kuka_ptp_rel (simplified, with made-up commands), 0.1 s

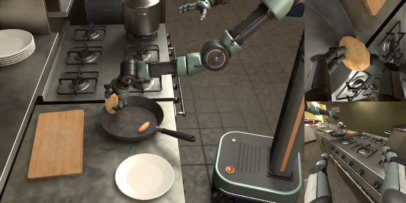R joints 2 40 63 129 -79 -24, 486 -351 154, 46 88 -13, 89 -45 10, 126, tips 0 -75 146, 12 74 147, -12 74 147. L joints 37 19 44 38 -60 131, 684 364 56, 46 -24 -86, 76 -40 52, 45, tips 0 30 145, 12 -31 146, -12 -32 146. Torso joints 754. Camera 194 1445 974, 22 -75 -62, -96 -27 -1

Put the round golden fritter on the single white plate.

R: PTP_REL {A1 -0.04, A2 0.02, A3 0.06, A4 0.02, A5 0.03, A6 0.01}
L: PTP_REL {A1 -0.96, A2 0.29, A3 1.16, A4 0.71, A5 0.30, A6 -0.12}
L: GRIP(37.6)
L: SET_thumb({thumb_x 0.0, thumb_y -1.4, thumb_z 0.0})
L: SET_index({index_x 0.0, index_y 1.3, index_z 0.2})
L: SET_middle({middle_x 0.0, middle_y 1.3, middle_z 0.2})
